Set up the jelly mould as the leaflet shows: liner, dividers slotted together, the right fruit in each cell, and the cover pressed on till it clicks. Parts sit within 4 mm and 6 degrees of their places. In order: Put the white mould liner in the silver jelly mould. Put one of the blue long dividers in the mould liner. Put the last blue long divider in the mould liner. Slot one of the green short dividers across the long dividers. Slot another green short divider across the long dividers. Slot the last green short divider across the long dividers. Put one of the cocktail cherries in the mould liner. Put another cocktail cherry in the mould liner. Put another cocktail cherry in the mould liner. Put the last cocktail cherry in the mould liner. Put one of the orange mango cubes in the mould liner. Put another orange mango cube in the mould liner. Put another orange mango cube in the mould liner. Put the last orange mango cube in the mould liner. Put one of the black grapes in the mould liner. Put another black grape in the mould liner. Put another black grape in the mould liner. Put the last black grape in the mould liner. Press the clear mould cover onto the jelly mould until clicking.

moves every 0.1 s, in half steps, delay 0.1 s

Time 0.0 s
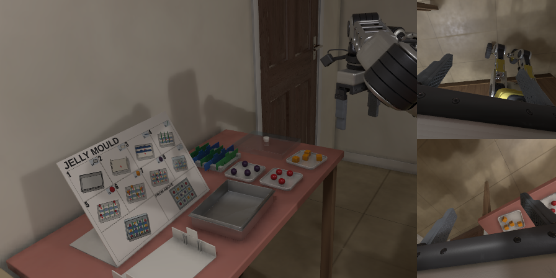C523 R623605533500600500417500445110e687572557 L580588469500600500583500556110e568542399

hold
B500500503
B500500512
B500500524
B500500536
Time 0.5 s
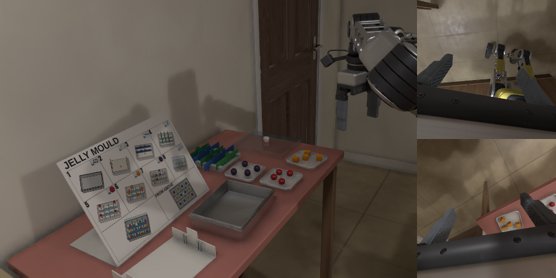C523 R621605531500600500418500443110e686572557 L579588467500600500582500558110e569542397

R498500498 L498500498 B500500546
B500500556
L500500498 B500500564
B500500570
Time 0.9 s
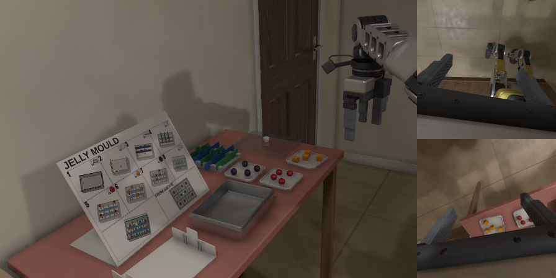C523 R609605522500600500428500431110e671572557 L578588452500600500572500569110e577542383

B500500574
B500500576
B500500577
B500500576
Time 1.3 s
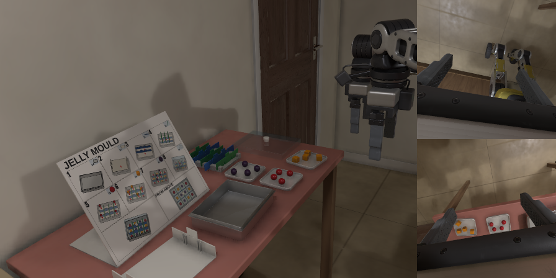C523 R594605504500600500445500416110e647572553 L580588429500600500555500584110e594542362

B500500572
B500500567
R500500500 L500500500 B500500560
B500500552
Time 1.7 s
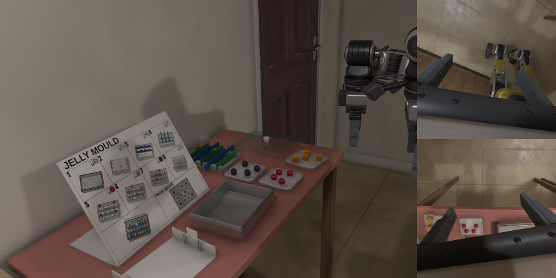C523 R584605485500600500464500407110e625572543 L586588408500600500536500593110e615542345

B500500542
R500500502 B500500531
L500500502 B500500520
hold
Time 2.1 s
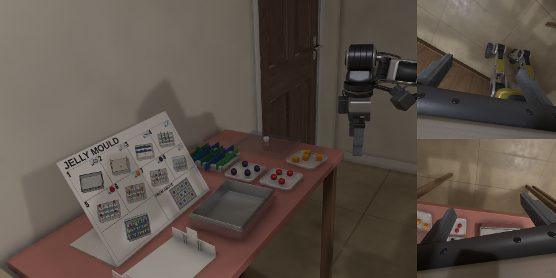C523 R581605474500600500475500403110e613572535 L591588398500600500525500597110e629543338

R500500502 L500500502 B506500504
B515500507
B527500514
B537501520
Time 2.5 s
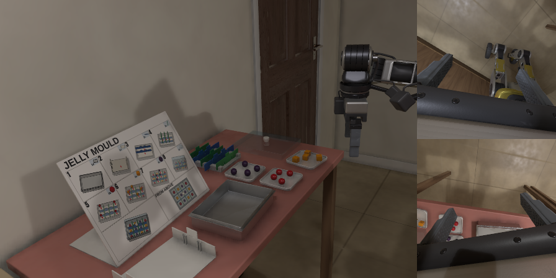C523 R576605473500600500478500403110e608572535 L589587397500600500522500597110e629542338

R498502500 B547501525
B554501529
B560502532
B564502534
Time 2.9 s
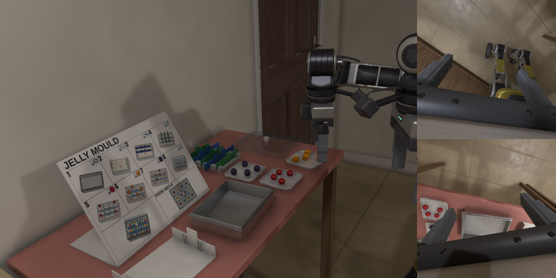C523 R554605469500600500485500401110e583572533 L572588394500600500515500599110e618542338

B566502535
B566502535
B564502534
B561502533
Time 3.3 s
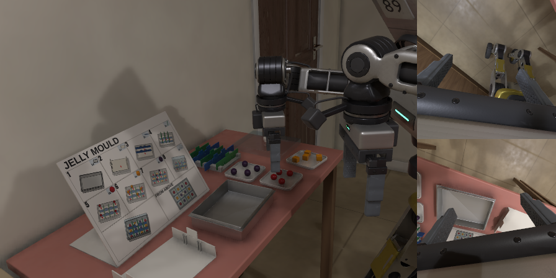C523 R524605461500600500496500400110e546572528 L550588389500600500504500600110e602542338

B556502530
B549502526
B541501522
B532500517
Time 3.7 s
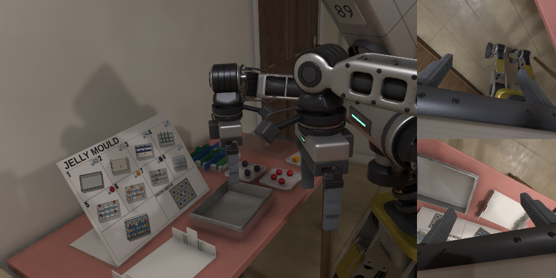C523 R500605452500600500505500400110e515572521 L532588382500600500495500600110e588542336

B521500511
B510500505
hold
L502498500
